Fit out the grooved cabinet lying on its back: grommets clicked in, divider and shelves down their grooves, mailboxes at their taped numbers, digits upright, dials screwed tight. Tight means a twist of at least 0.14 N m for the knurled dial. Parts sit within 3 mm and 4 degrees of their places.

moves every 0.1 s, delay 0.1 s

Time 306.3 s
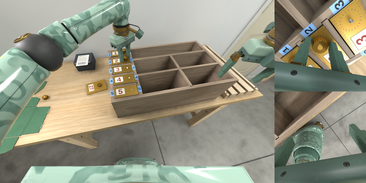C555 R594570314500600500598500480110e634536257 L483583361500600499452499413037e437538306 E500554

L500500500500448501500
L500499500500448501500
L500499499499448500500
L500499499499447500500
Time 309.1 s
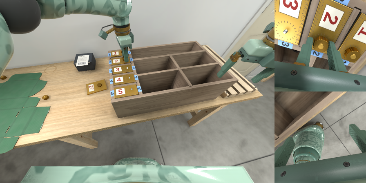C555 R594571314500600500598500480110e634536257 L483583361500600499466501594030e445512302 E500554

hold
hold
L500500499500505500500
L500500499500524500493e490512504
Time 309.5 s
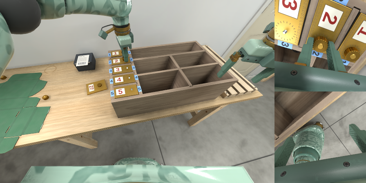C555 R594571314500600500598500480110e634536257 L483583361500600499467501594027e445513302 E500554

L500500499500544499504e483523508
L500500499500553499500
L499500499500554499500
L499500499501554499500
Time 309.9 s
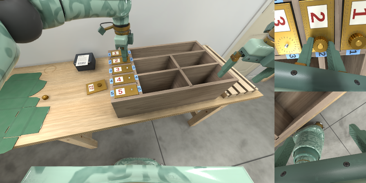C555 R594570314500600500598500480110e634536257 L483582360500600499521501598027e440519304 E500554

L500500500501555499500
L500500500500555499500
L500500500500554499500
L500500499501554499500
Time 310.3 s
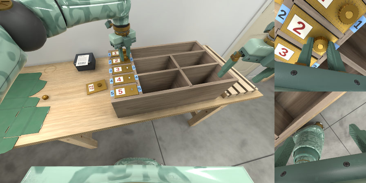C555 R594570314500600500598500480110e634536257 L483582360500600499585501552027e438524305 E500554

L500500499501555499500
L500500500500555499500
L500500500500554499500
L501500499501554499500
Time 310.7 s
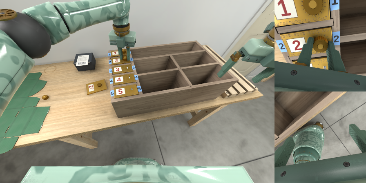C555 R594570314500600500598500480110e634536257 L483582361500600499596500473027e437529306 E500554

L501500499501554499500e499508501
L500500499500555499500
L500500499500555499500
L501500499500554499500
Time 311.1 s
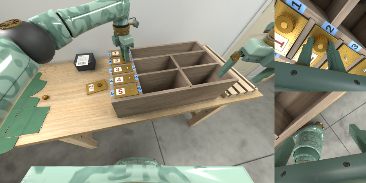C555 R594570314500600500598500480110e634536257 L483583361500600500538500407027e436534306 E500554

L501500499500554499500
L501500498500555499500
L501500498500555499500
L501500498500555499500
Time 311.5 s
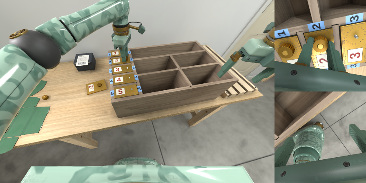C555 R594570314500600500598500480110e634536257 L483583361500600500469500405027e437538306 E500554

L501500498500554499500
L501501498501555499500e500505500
L501501497501555499500
L500500497500554499500
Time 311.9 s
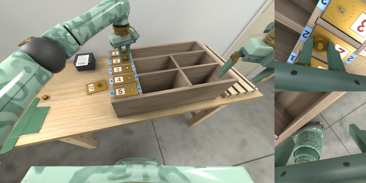C555 R594570314500600500598500480110e634536257 L483583361500600500409500458027e438541306 E500554

L500500497500555499500
L500501497500555499500
L500501497500556499500
L500501498500554499500
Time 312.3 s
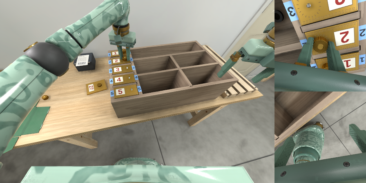C555 R594570314500600500598500480110e634536257 L483583361500600500407500537028e439545306 E500554

L500501499500555499500
L501500498499555499500
L501500498500551499500
L501500498499531499500
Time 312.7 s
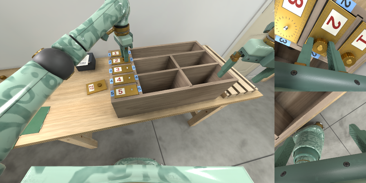C555 R594570314500600500598500480110e634536257 L482583361499600500462500592028e441549305 E500554

L502500498499511499500
hold
hold
L502500497499508500500
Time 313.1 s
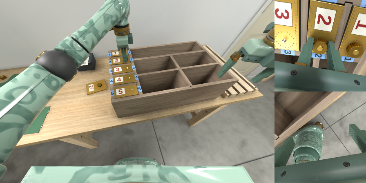C555 R594570314500600500598500480110e634536257 L482583361500600500488500599027e442550305 E500554

L502500497499514500500
L502500497500511499500
hold
hold
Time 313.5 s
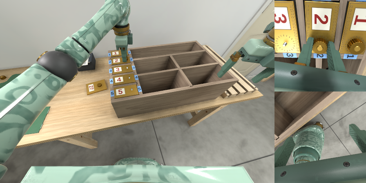C555 R594570314500600500598500480110e634536257 L482583361499600500501500600028e442550305 E500554

L502500497499500500518
hold
hold
hold
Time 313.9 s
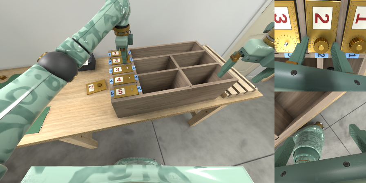C555 R594570314500600500598500480110e634536257 L483583361500600500502500600046e442551305 E500554

hold
hold
L500484500
L498470499500499500500
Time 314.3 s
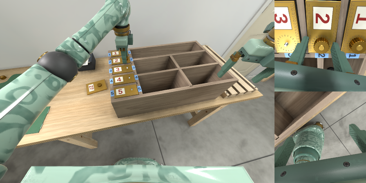C555 R594570314500600500598500480110e634536257 L483583360500600499502501600046e443550305 E500554

L492465497500495500500
L483471495500488500500
L473487493500475500500
L465502490500463500500
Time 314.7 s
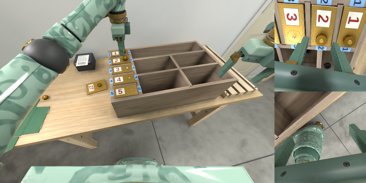C555 R594570314500600500598500480110e634536257 L478570359500600500488500599046e434541306 E500554

L459510488499457500500
L456513487499456500500
L455513487499456500500
L455514487499456500500
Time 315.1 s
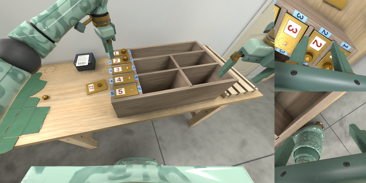C555 R594570314500600500598500480110e634536257 L461574354500600500432500574046e413541301 E500554

L456513487499457500500
L456513487499457501500
L455513487500456501500
L456513488500457500500
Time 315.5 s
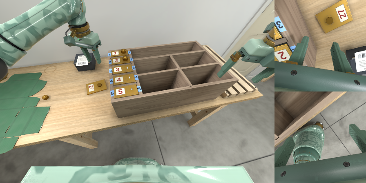C555 R594570314500600500598500480110e634536257 L444579349500600500403500525046e399541295 E500554

L456513487499457500500
L456513488499458500500
L456513488500457500500
L456513487500457501500
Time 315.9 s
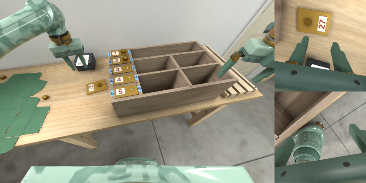C555 R594570314500600500598500480110e634536257 L425585343501600500407501462046e386541284 E500554

L456513487499457501500
L456512487499457500500
L456513487500457500500
L455513487500457500500
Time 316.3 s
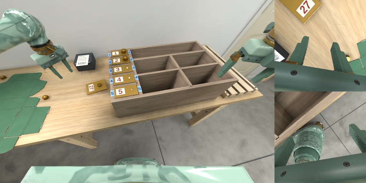C555 R594570314500600500598500480110e634536257 L406591338500600500449500414046e376541273 E500554

L456513487500457500500
L456513487499457500500
L456513488499457501500
L457513488500458501500
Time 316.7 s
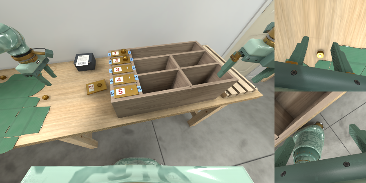C555 R594570314500600500598500480110e634536257 L387597332501600500512500401046e370542262 E500554

L457513487500458500500
L459512487500460500500
L466509490500467500500
L476507493500476501500
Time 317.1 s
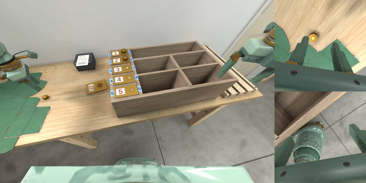C555 R594570314500600500598500480110e634536257 L367603326500600500572500431046e367542254 E500554

L488503496500488501500
hold
L500499500
hold
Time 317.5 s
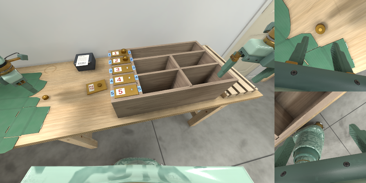C555 R594570314500600500598500480110e634536257 L362605325500600500582500443046e366542253 E500554

L500502500
L500513500
L501524500
L501530500
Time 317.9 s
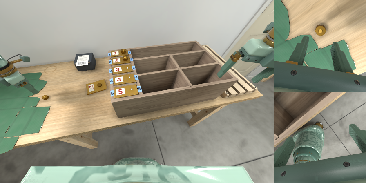C555 R594570314500600500598500480110e634536257 L362609325500600500582500443046e366543254 E500554

L500530500
L500526500
L500521500
L500517500e502502504
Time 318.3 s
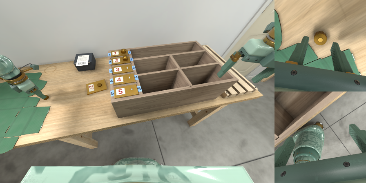C555 R594570314500600500598500480110e634536257 L363622325500600500582500443046e368548256 E500554

L500515499
L501509500
L500503499
hold
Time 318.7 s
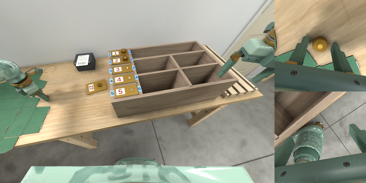C555 R594570314500600500598500480110e634536257 L363626325500600500582500443046e368548257 E500554

hold
L500499500500500500460
L500499500500500500460
L501499500500500500466
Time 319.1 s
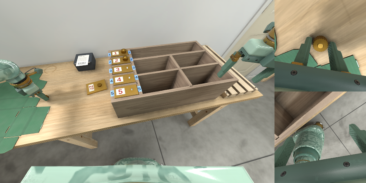C555 R594570314500600500598500480110e634536257 L362626325500600500582500443027e368548257 E500554

hold
L500497500
L502483500
L507468501500499500500
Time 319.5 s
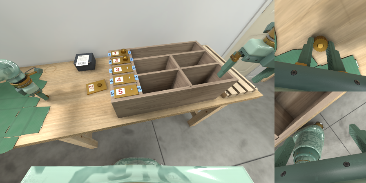C555 R594570314500600500598500480110e634536257 L363625325500600500582500443027e368548257 E500554

L518459502500498500500
L528460503500495500500
L538467505500485499500
L544475506499475499500
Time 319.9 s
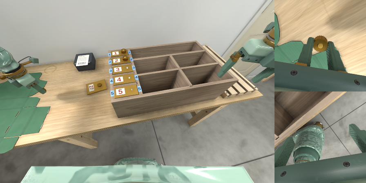C555 R594570314500600500598500480110e634536257 L371609327499600501586501448027e367544255 E500554

L549479507499474499500
L550481507500477500500
L550482506500479500500
L551481506499479499500e511490522
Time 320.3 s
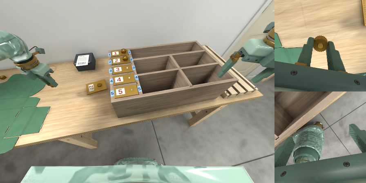C555 R594570314500600500598500480110e634536257 L395599330499600500599501486027e370541263 E500554

L551481507499479499500e514488525
L551481507500479500500e516488526
L551481506500479500500
L551481506500479499500
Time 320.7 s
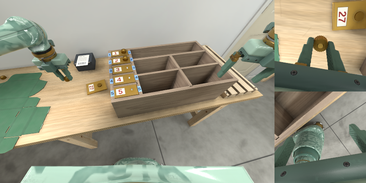C555 R594570314500600500598500480110e634536257 L417591333499600500598501517027e377535274 E500554

L550481507500479499500
L550482506500479500500
L551481506500479500500
L550481506500479499500
